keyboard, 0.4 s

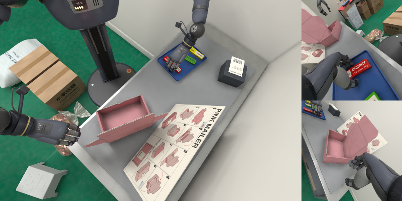R -273 599 87, 9 100 -1, 99 -9 -13, 40, tips 15 19 124, 21 74 125, 4 74 125, -13 75 122, -27 77 109. L 180 740 510, 0 100 0, 72 0 69, 49, tips 15 -15 124, 21 -78 125, 4 -79 125, -13 -80 121, -28 -81 109. Camera 1617, 6 94 34, 100 -7 0

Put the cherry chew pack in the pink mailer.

R> x1 L> x10 thumb 0 -5 0 index -1 5 0 middle 0 6 0 ring 0 5 0 little 0 7 0
